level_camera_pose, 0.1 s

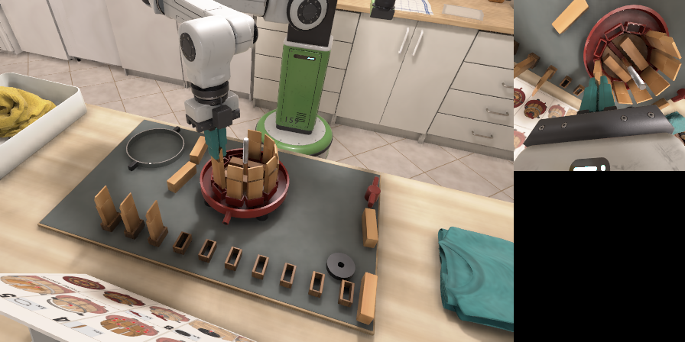R -63 445 525, 6 99 -8, 80 0 60, 7. Base. Camera 614, 3 69 72, 100 -5 0
R484611381506599492580500560007 B500500500

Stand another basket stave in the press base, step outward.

R484612381506599492580500560000
